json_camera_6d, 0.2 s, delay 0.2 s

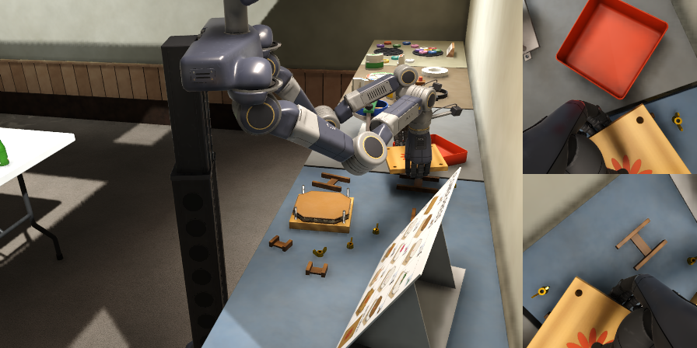R 497 -37 1609, 17 35 92, -2 94 -35, 60, tips 15 9 124, 21 85 125, 4 84 125, -12 86 122, -27 87 109. L 508 -91 1717, 8 95 -30, -9 -29 -95, 60, tips 15 -9 125, 21 -84 125, 4 -84 125, -13 -85 122, -27 -87 109. Base. Camera 1658, -5 -90 -44
{"right": {"position": [0.497, -0.037, 1.609], "rotation": [0.986, -0.040, -0.165, -0.021, 0.936, -0.351], "gripper": 0.060, "thumb": [0.015, 0.009, 0.124], "index": [0.021, 0.085, 0.125], "middle": [0.004, 0.084, 0.125], "ring": [-0.012, 0.086, 0.122], "little": [-0.027, 0.087, 0.109]}, "left": {"position": [0.508, -0.091, 1.717], "rotation": [0.993, -0.101, -0.065, -0.092, -0.289, -0.953], "gripper": 0.060, "thumb": [0.015, -0.009, 0.125], "index": [0.021, -0.084, 0.125], "middle": [0.004, -0.084, 0.125], "ring": [-0.013, -0.085, 0.122], "little": [-0.027, -0.087, 0.109]}, "base": [0.000, 0.000, 0.000]}

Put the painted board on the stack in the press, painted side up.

{"right": {"position": [0.497, -0.040, 1.608], "rotation": [0.986, -0.039, -0.163, -0.021, 0.936, -0.350], "gripper": 0.059, "thumb": [0.015, 0.009, 0.124], "index": [0.021, 0.083, 0.125], "middle": [0.004, 0.084, 0.125], "ring": [-0.012, 0.083, 0.122], "little": [-0.027, 0.088, 0.109]}, "left": {"position": [0.507, -0.094, 1.715], "rotation": [0.993, -0.099, -0.065, -0.091, -0.290, -0.953], "gripper": 0.059, "thumb": [0.015, -0.009, 0.125], "index": [0.022, -0.082, 0.125], "middle": [0.004, -0.085, 0.125], "ring": [-0.012, -0.083, 0.122], "little": [-0.027, -0.087, 0.109]}, "base": [0.000, 0.000, 0.000]}
